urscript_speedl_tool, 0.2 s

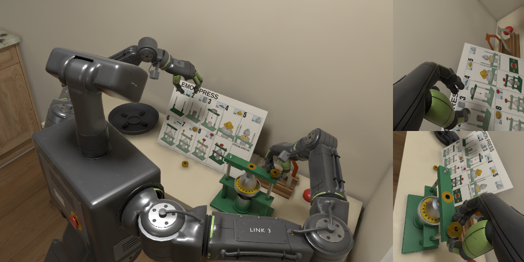R 300 737 745, 0 100 -1, -46 1 89, 31, tips 15 23 124, 24 70 126, 6 69 125, -10 40 66, -22 39 60. L 14 644 1061, 22 95 22, -97 23 -2, 34, tips 14 -22 124, 24 -71 125, 6 -71 125, -10 -40 66, -21 -39 60. Base. Camera 977, 4 62 78, 100 -7 0

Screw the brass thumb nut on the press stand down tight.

speedl(in_tool([0.001, 0.003, 0.001, -0.02, 0.00, -1.86]), a=5) # right
rq_move(172) # right
set_thumb([0.000, 0.000, 0.000]) # right
set_index([0.000, 0.000, 0.000]) # right
set_middle([0.000, 0.000, 0.000]) # right
set_ring([0.000, 0.000, 0.000]) # right
set_little([0.000, 0.000, 0.000]) # right
speedl(in_tool([0.000, 0.000, 0.000, 0.00, 0.00, 0.00]), a=5) # left
rq_move(164) # left
set_thumb([0.000, 0.000, 0.000]) # left
set_index([0.000, 0.000, 0.000]) # left
set_middle([0.000, 0.000, 0.000]) # left
set_ring([0.000, 0.000, 0.000]) # left
set_little([0.000, 0.000, 0.000]) # left
set_base([0.000, 0.000, 0.00])
